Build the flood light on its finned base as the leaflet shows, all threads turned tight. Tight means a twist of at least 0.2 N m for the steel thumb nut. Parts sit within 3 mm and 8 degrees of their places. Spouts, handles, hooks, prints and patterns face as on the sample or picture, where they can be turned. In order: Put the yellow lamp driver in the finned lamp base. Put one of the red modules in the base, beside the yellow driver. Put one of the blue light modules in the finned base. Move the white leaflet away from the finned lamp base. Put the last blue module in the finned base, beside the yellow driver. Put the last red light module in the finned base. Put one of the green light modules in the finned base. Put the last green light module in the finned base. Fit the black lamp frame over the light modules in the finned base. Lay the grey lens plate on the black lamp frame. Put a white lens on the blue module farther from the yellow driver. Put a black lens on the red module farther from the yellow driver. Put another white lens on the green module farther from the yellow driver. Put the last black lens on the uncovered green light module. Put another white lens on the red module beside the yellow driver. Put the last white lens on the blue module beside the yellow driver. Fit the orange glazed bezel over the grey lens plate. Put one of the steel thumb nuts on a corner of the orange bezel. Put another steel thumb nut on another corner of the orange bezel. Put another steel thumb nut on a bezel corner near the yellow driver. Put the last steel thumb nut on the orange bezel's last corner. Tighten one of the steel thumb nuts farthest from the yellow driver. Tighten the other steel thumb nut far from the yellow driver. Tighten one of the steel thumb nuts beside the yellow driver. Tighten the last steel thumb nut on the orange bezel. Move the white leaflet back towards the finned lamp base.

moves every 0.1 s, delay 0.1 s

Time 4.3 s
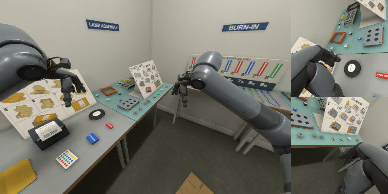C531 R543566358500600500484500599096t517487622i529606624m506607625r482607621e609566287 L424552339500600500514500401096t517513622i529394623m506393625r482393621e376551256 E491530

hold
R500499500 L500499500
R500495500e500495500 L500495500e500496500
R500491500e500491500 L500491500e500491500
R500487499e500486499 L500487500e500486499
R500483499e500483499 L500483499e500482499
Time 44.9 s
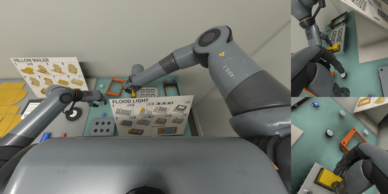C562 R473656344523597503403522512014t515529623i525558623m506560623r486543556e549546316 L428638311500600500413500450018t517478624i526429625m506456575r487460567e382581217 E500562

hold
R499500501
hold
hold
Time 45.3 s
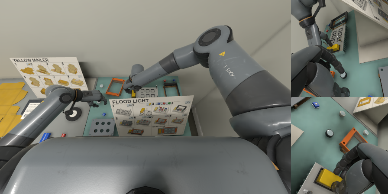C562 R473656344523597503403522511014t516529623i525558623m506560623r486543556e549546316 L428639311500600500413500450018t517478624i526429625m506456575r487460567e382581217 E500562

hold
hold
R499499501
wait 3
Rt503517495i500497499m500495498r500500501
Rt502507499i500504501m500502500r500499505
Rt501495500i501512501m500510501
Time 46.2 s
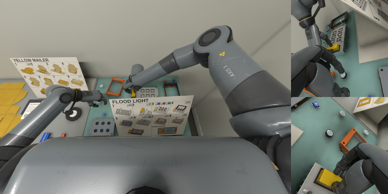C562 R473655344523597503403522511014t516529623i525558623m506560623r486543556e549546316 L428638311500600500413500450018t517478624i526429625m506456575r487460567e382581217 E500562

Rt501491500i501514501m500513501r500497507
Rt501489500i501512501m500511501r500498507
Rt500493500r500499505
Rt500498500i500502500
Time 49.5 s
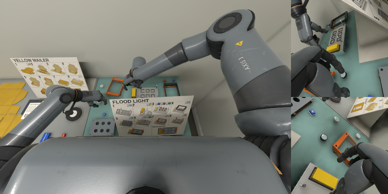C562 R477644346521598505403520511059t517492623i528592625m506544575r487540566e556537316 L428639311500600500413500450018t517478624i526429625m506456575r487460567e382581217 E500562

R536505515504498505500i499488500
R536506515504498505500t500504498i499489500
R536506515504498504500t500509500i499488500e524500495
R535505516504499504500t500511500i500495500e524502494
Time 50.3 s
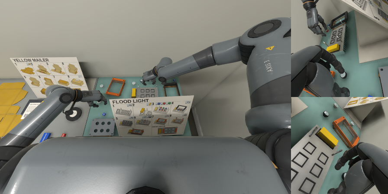C562 R507648359507598518401506508026t517516624i526572625m506544575r487540566e579540311 L428638311500600500413500450018t517478624i526429625m506456575r487460567e382581217 E500562

R535505515504498504500t500506499i499491498m500500498r500500498
R535506515505498504500t500503500i500501500m500501500r500500501
R536505515505498504500t500507499i500496499m500500499r500500499
R535505515504498504500t500501500i501505501m500500501r500500501
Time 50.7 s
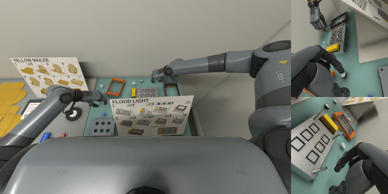C562 R521651366501597525400499506017t517521623i525566624m506544574r487540566e593550304 L428639311500600500413500450018t517478624i526429625m506456575r487460567e382581217 E500562

R536506516505498504500
R534506515505498504500t500498501
R527504511504498503500
R518503508
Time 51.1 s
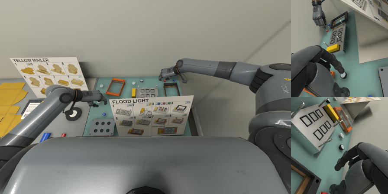C562 R537653373494595531400493503018t517523623i526570625m506544575r487540566e600561296 L428639311500600500413500450018t517478624i526429625m506456575r487460567e382581217 E500562

R509501504501499501500
hold
hold
hold
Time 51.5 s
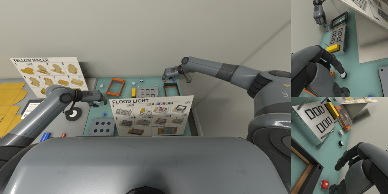C562 R542654375492594533400491501019t517522624i526571625m506544575r487540566e601564294 L428639311500600500413500450018t517478624i526429625m506456575r487460567e382581217 E500562

R499503505e495500504
R499507509
R498512510500500499500
R499517510
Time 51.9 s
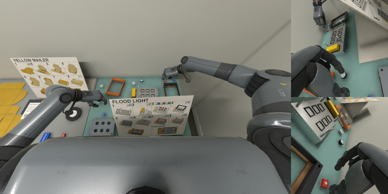C562 R541655378492594533400491501019t517522624i526571625m506544575r487540566e599565295 L428638311500600500413500450018t517478624i526429625m506456575r487460567e382581217 E500562

R499520506
R500520503
R500516501
R500512500
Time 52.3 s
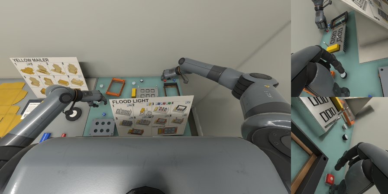C562 R541663381492594533400492501019t517522624i526571625m506544575r487540566e593572297 L428638311500600500413500450018t517478624i526429625m506456575r487460567e382581217 E500562

R500505500
hold
hold
hold
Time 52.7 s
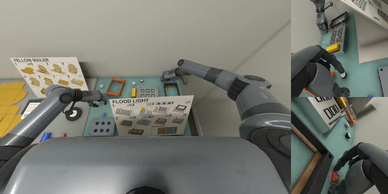C562 R541666381493594534400492501019t517522624i526571625m506544575r487540566e592574297 L428638311500600500413500450018t517478624i526429625m506456575r487460567e382581217 E500562

R501502501499500501500t500506500i499495500
hold
Rt500506500
Rt500506500i499495500
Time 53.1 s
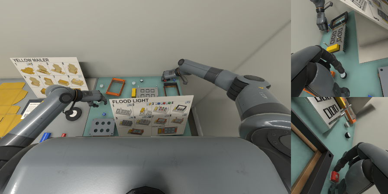C562 R541666381493594533400492502014t516525624i525566625m506544575r487540566e591574298 L428638311500600500413500450018t517478624i526429625m506456575r487460567e382581217 E500562

Ri499495500
Rt500506500
Rt501507499i500495500
Rt501508499i500495500
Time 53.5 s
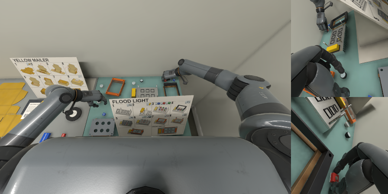C562 R541666381493594533400492502008t516528624i525562625m506544575r487540566e591574297 L428638311500600500413500450018t517478624i526429625m506456575r487460567e382581217 E500562

Rt501504499i500499500
Rt502508498i500495498m500500499
Rt502512497i499492497m500500497r500500497
Rt502515496i499489496
Rt502514496i499489496m500500497r500500497
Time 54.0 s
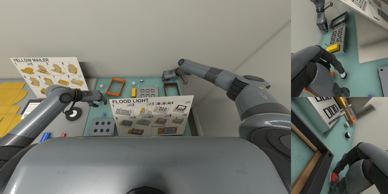C562 R541666381492594533400491501005t516530624i525560625m506544574r487540566e591574297 L428638311500600500413500450018t517478624i526429625m506456575r487460567e382581217 E500562

Ri499488496m500500497r500500497
Rm500500497r500500497
Rm500500497
Rt504513497m500500497r500500497e500510495
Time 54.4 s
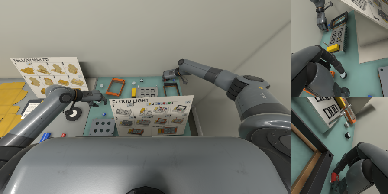C562 R541666381492594533400491501004t515531624i525560625m506544570r487540562e591574297 L428638311500600500413500450018t517478624i526429625m506456575r487460567e382581217 E500562

Re501516490
R500501499m500500497r500501497e500516490
R500494499e504509490
R500486499500501500500
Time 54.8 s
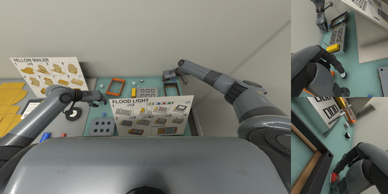C562 R541666381492594533400491501004t515531624i525560625m506544567r487540559e591579294 L428638311500600500413500450018t517478624i526429625m506456575r487460567e382581217 E500562

R496479499499508500500t503510498i499491497m500501498r500501499
R491477496496517501500t503506499i500495498
R487476493495522501500i500494498m500501500r500501500
R485481491496522501500t503508498i500493497m500500501r500500501
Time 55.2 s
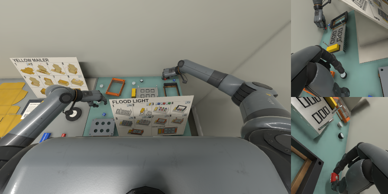C562 R539658380495595531401491514005t515531624i525560625m506545564r487542557e597576291 L428639311500600500413500450018t517478624i526429625m506456575r487460567e382581217 E500562

R483488490497520502500t502509497i499491497e510494494
R481492489497519502500t502510497i499490497e505513488
R482493489497519501500t502511497i499489496m500500499r500501499
R479493488498522500500t502512497i499488496
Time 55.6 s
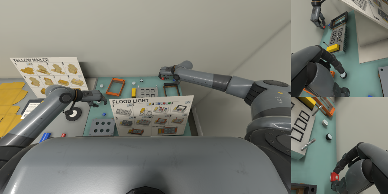C562 R532652375502597525410491543005t516531624i525560625m506545565r487542558e603572289 L428638311500600500413500450018t517478624i526429625m506456575r487460567e382581217 E500562

R474493485498528499500i499487495
R469492482498534499500t503513497m500500499
R465492480499537498500
R499500500500501501500i499488496
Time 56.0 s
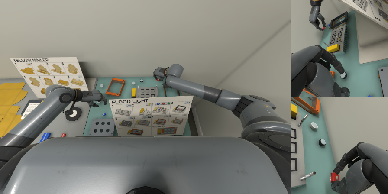C562 R524650370509597520426493567005t515531624i525560625m506545564r486543557e599585283 L428638311500600500413500450018t517478624i526429625m506456575r487460567e382581217 E500562

hold
hold
hold
hold
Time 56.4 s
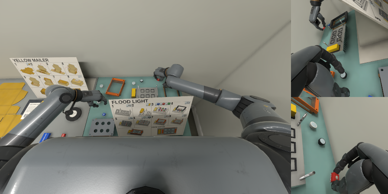C562 R524650370508598520426492567005t516531624i525560625m506545563r486543557e599585282 L428639311500600500413500450018t517478624i526429625m506456575r487460567e382581217 E500562

Rt502507498i499493497e502493505
R500500500t502505499i499494498m500500501e505480512
Ri499493498m500500502r500499501e506470518
Rr500499502e504468519
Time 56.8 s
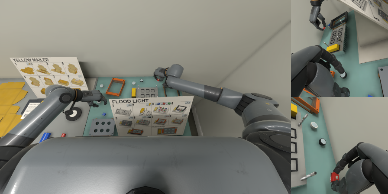C562 R524650370508598520426492567005t516531624i525561625m506545564r486543557e600581285 L428638311500600500413500450018t517478624i526429625m506456575r487460567e382581217 E500562

Rm500500502e501470517
R500499501500499500500e499471516
Re497472516
R501500500500500500500e495474515
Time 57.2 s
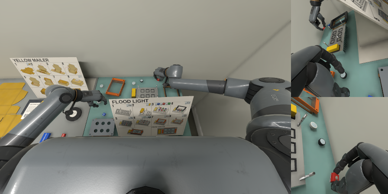C562 R524649370509598520426493567006t516530624i525560625m506545566r487542559e601568292 L428639311500600500413500450018t517478624i526429625m506456575r487460567e382581217 E500562

R500499500e494476513
Re492478513
R499500500e491478513
Re492483510
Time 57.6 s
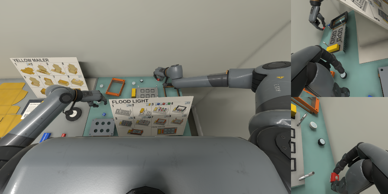C562 R524650370509598520426493567006t516530624i525560625m506545566r487542559e598558298 L428639311500600500413500450018t517478624i526429625m506456575r487460567e382581217 E500562

hold
hold
hold
hold
